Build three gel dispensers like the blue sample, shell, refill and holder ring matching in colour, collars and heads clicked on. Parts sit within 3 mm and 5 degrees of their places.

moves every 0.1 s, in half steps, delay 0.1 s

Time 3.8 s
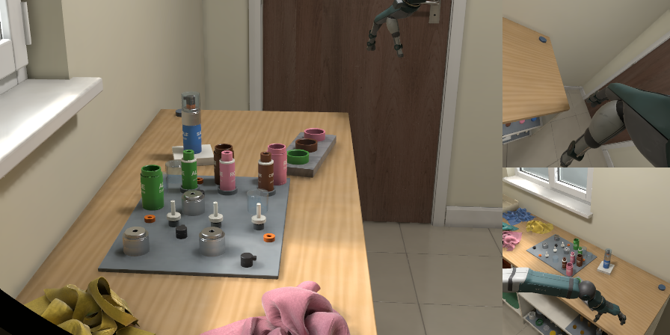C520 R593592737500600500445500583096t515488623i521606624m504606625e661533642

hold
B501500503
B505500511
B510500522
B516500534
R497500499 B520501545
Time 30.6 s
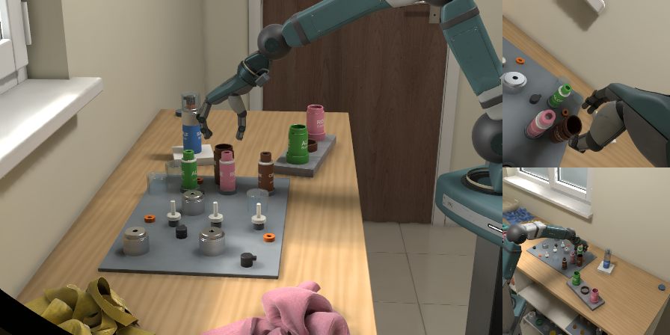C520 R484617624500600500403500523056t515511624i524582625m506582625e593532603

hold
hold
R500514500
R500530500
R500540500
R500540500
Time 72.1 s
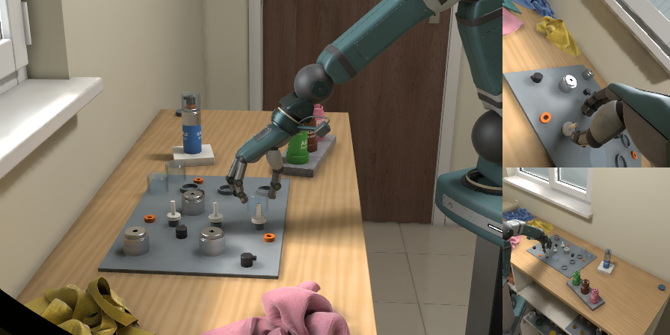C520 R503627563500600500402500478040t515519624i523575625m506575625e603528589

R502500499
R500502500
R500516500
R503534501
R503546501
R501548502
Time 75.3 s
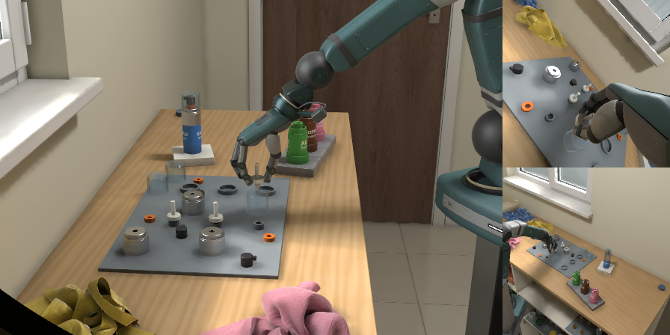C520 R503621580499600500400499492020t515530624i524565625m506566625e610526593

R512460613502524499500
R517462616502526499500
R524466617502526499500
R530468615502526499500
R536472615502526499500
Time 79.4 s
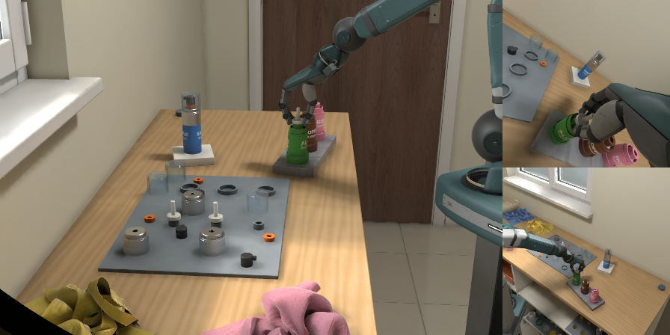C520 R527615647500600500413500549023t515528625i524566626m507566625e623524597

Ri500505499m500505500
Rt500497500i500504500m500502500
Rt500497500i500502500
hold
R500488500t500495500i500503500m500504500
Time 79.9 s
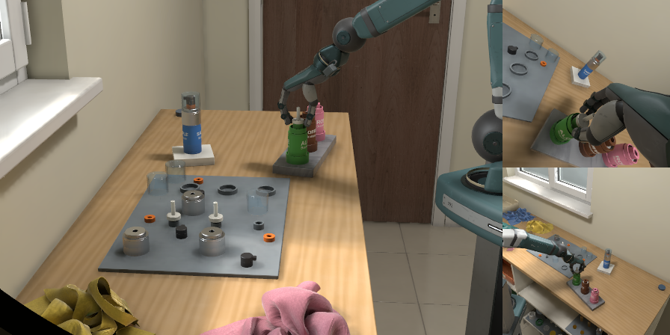C520 R527616647500600500413500549032t515524625i524571625m507570625e623524597

R500468500
R500448500
R499436498
R491438493500498500500
R478450483500494500500
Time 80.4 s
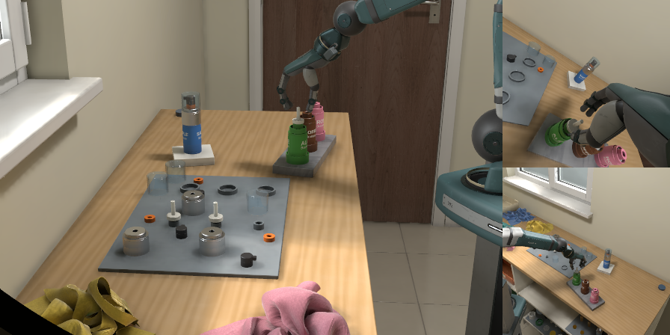C520 R527603647500600500412500548039t515520625i524574625m507574625e627524595

R458468465500488500500
R440484446499482498500
R430498431499478498500
R426508420500476500500
R427516413499476503500
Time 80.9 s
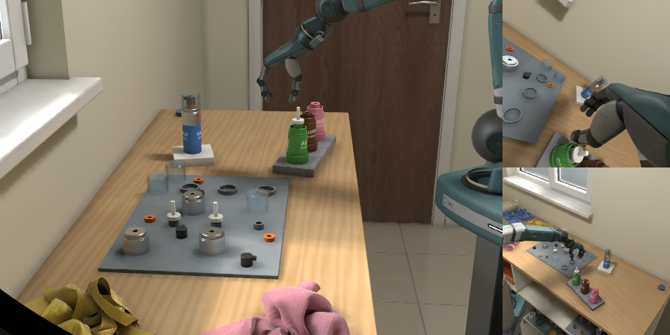C520 R513599634501600500406501534039t515520625i524574625m507574625e621524597

R430518409499478503500
R435522405498478501500
R440524401498478501500
R444526400498478501500
R449530397501478502500
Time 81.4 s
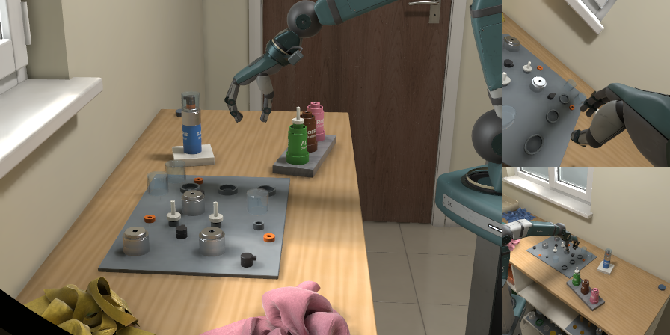C520 R497605611501600500401501515039t515520625i524574625m507575625e609526598

R453532396501478502500
R459532396498478501500
R464534396498480501500
R467536395498480501500
R472540395498480501500
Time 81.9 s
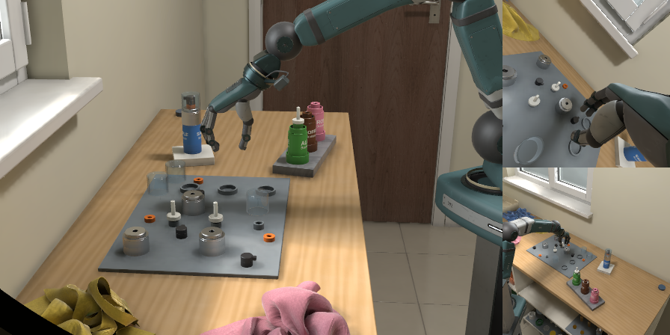C520 R487613586501600500400501496039t515520625i524574625m507575625e598529594

R475542398499482503500
R481544408499484503500
R488544425498486501500
R492542447500490500500
R497536471
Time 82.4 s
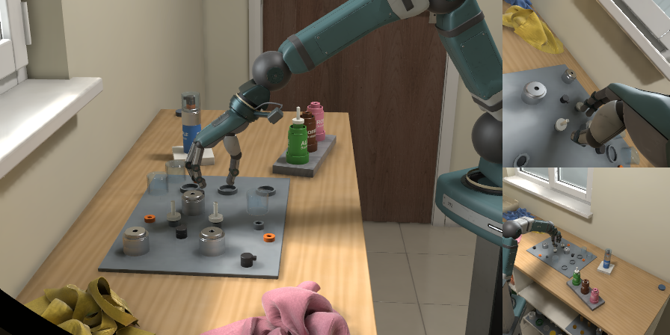C520 R482624567500600500401500483039t515520625i524574625m507575625e589534588

R500526485
hold
hold
hold
R500516500
R499534503
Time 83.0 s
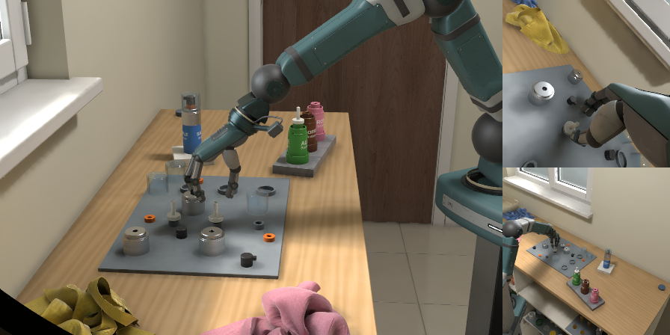C520 R482627565500600500402500482039t515520625i524574625m507575625e587535587

R499548503
R500548500
R500542500
R500530500
R500516500
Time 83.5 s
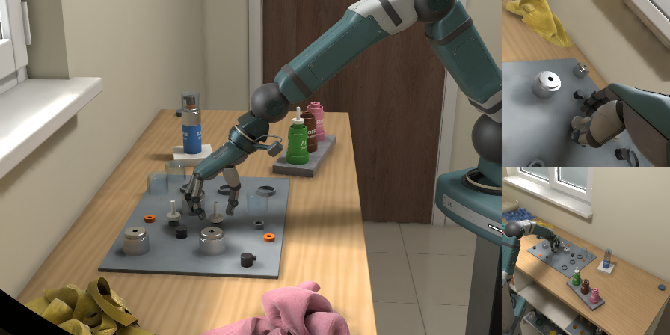C520 R482638565500600500402500483039t515520625i524574625m507575625e582538586

hold
hold
Rt500506500i500495500m500495500
hold
Rt500506500i500495500
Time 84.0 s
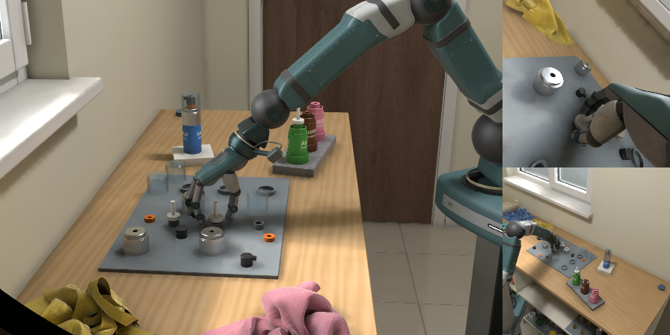C520 R482640565500600500402500483032t515523625i524571625m507571625e582538586

Rt500505500i500495500m500495500
Rt500505500i500495500
Rt500505500i500495500m500495500
Rt500499500i500495500m500495500
Ri499500500m500495500
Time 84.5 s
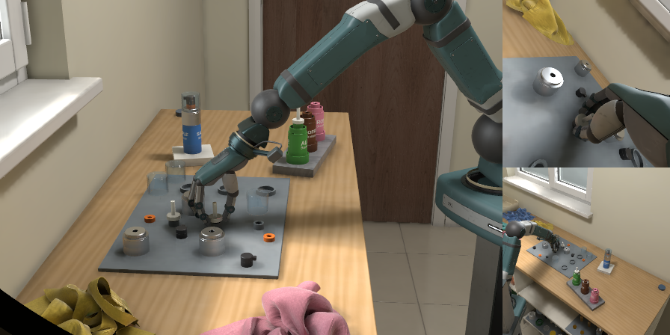C520 R482640565500600500402500483023t515527625i524565626m507565625e582538586

Rt500506498i499498499m500499499
Rt501514497i499497499m500499499
R500498500t501516496i500495498m500498498
R500480500t501513497i499494498
R500458504i499493498m499495498
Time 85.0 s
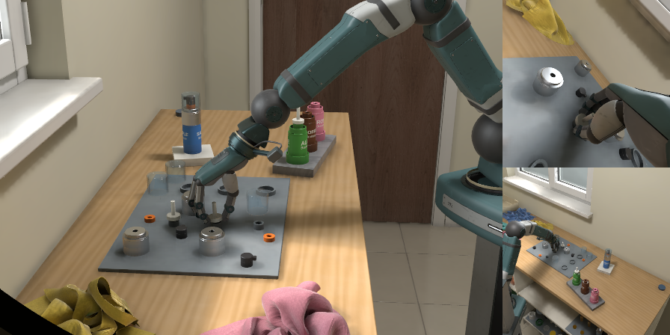C520 R482638565500600500402500483021t515529624i524565625m507566625e582538586

R500438515500504500500
R502432533500506500500
R504432559500510500500
R506438581500516500500t502512497m500495498
R510448597500518500500
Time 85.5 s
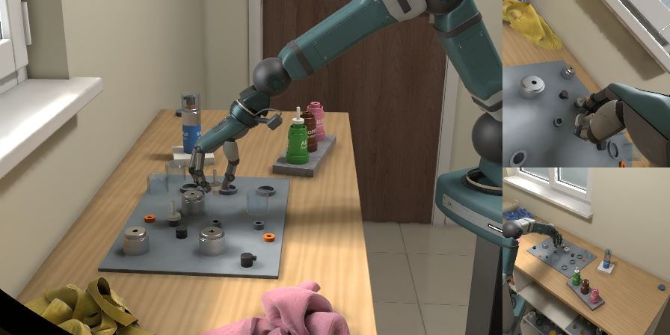C520 R482622576500600500401500490021t515529624i524565625m506565625e591533591

R514456602500520500500t502513496i499492498
R520460606500520500500
R523464607502520499500
R527470608502520499500
R531474608499522498500
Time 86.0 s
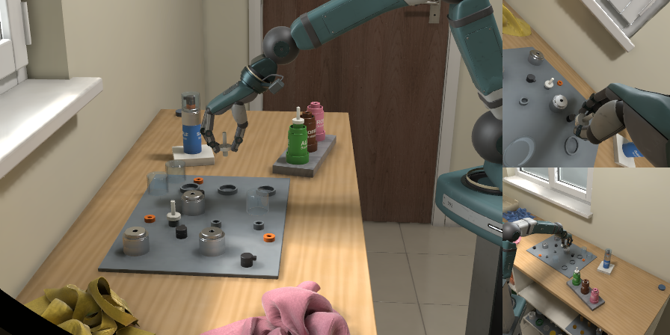C520 R488612601500600500400500507020t515529624i524565625m506565625e599529597

R536474608500522500500
R540476609502522499500
R546478607502522499500
R549480603500522500500
R555482603500524500500
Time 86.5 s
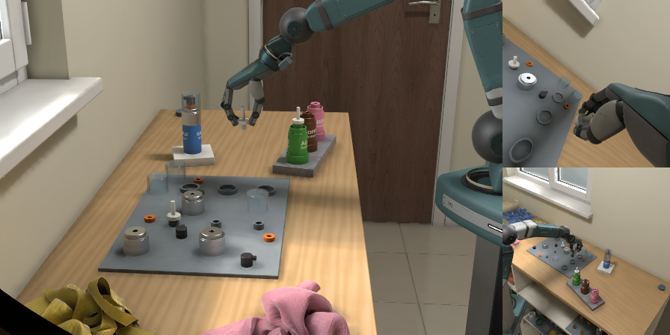C520 R498606627499600500404499527020t515529624i524565625m506565625e608526600

R559486601499524498500
R562488598501524497500
R568490596502522499500
R573492594502524499500
R576494590502524499500
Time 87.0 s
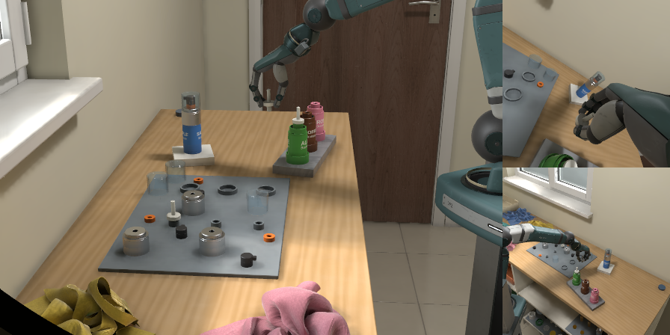C520 R514603650500600500412500547020t515529624i524565625m506565625e616525601

R578500583500524500500
R577506577500524500500
R570514565502520499500
R558520550501516497500
R538526532
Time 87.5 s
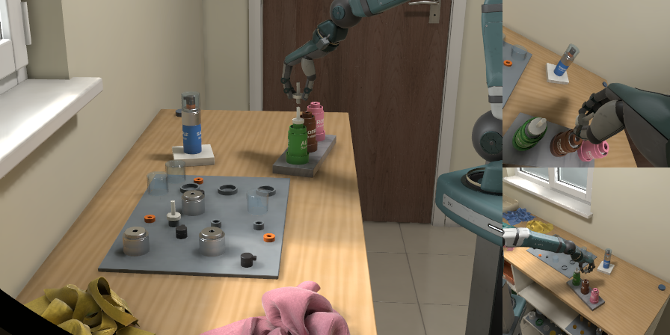C520 R531605666500600500422500562020t515529624i524565625m506565625e622524600

R520526518500504500500
R508520510500502500500
hold
hold
hold
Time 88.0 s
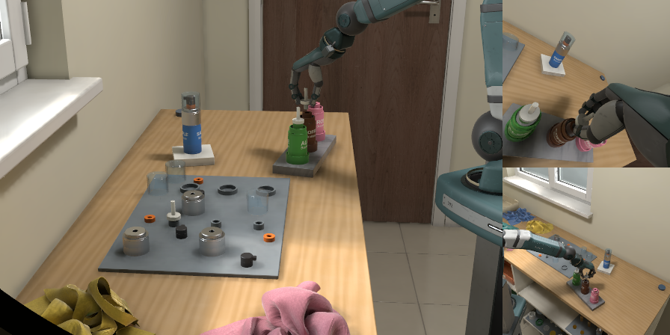C520 R533609669500600500423500564020t515529624i524565625m506565625e621524601

hold
R502502499
R502504499
R502506499
R502506499500500500500
R502508499
R500508500
